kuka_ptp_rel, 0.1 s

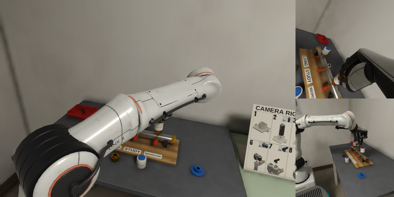R joints 43 11 79 25 86 -106, 616 -259 188, 25 6 -97, 85 46 24, 8, tips 22 51 176, 34 81 177, 9 80 178, -14 60 82, -31 59 74. Torso joints 223. Base. Camera -55 -201 595, 90 0 -44, 4 -100 8

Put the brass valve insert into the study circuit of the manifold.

PTP_REL {A1 -1.74, A2 -0.44, A3 0.90, A4 1.29, A5 -2.00, A6 1.61}
GRIP(0.0)
